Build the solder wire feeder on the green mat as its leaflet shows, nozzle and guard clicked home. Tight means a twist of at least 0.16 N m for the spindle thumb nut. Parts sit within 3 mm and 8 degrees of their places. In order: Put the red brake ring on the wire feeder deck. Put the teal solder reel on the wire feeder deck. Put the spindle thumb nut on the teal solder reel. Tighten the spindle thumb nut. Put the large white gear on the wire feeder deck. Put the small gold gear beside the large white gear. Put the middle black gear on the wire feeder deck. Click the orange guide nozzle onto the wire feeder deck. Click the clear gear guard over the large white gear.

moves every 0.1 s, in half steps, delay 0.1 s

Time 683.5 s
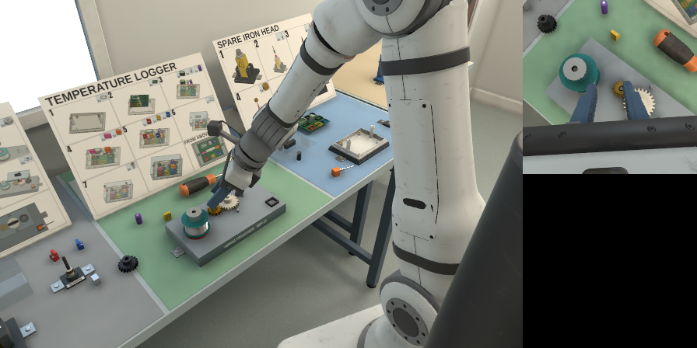C537 R470641407443582505509500600034e537523353

R397498414500488498500
R395508418500488500500
R399522429498490500500
R409536442498490500500
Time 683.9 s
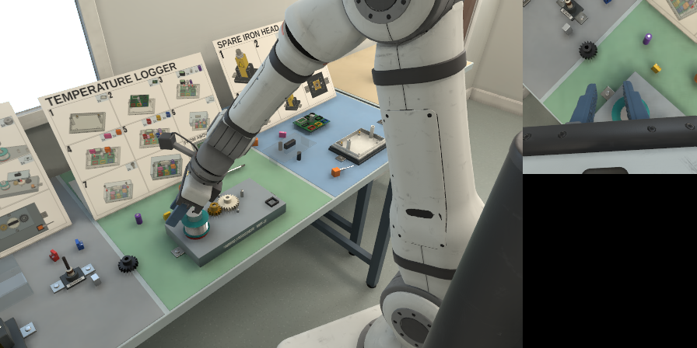C537 R450640390444583501501499600034e531523348

R429540463
R452538481500496502500
R477524495
hold
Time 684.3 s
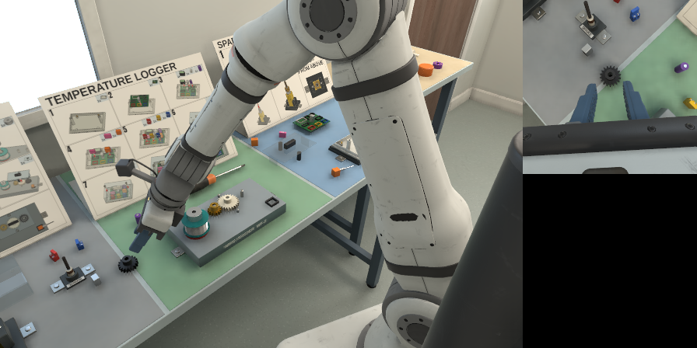C537 R435647381444583498496500600034e518528350

hold
hold
R486520500
R474538500
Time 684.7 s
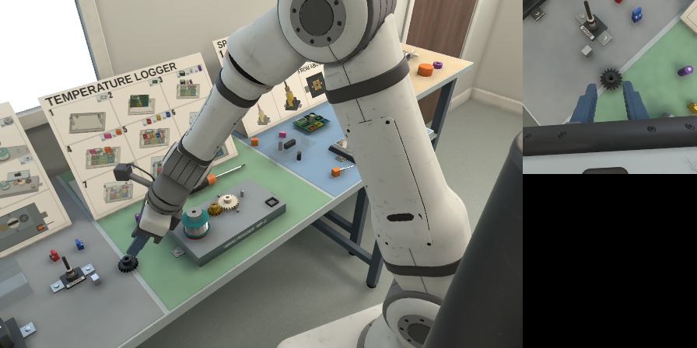C537 R434648381444583498496500600034e517529351

R467548501
R472542500
R478532499
R484520500
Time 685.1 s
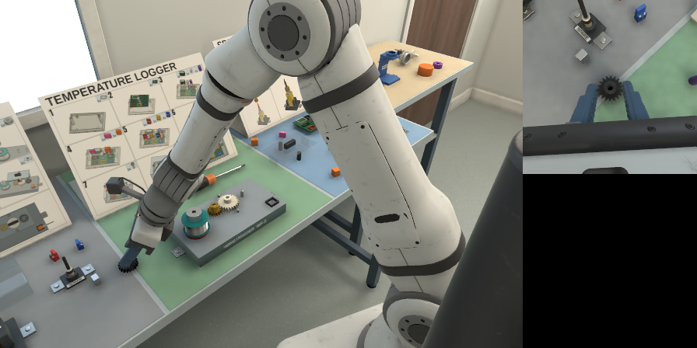C537 R428657381444583497496500600034e509534354

R494510499
hold
hold
R500498500500500500466
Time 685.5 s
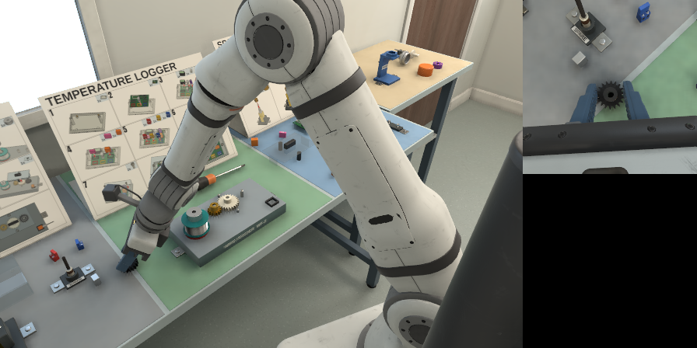C537 R426660381444583498496500600034e506536355

hold
hold
R500500500
hold
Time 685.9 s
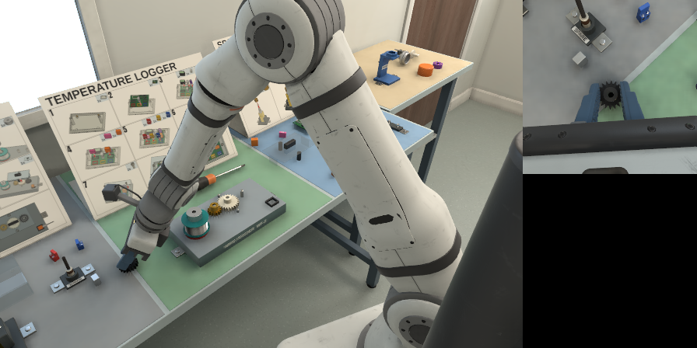C537 R426660381444583498496500600021e506536355

hold
hold
hold
R500474500
R502446502500502500500
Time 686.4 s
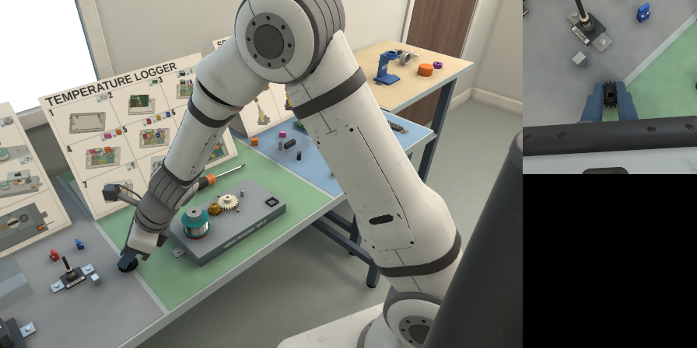C537 R426660381444583498496500600017e506536355

R514418512500508500500
R531410525500514500500
R558422549500522500500
R583448569500528500500
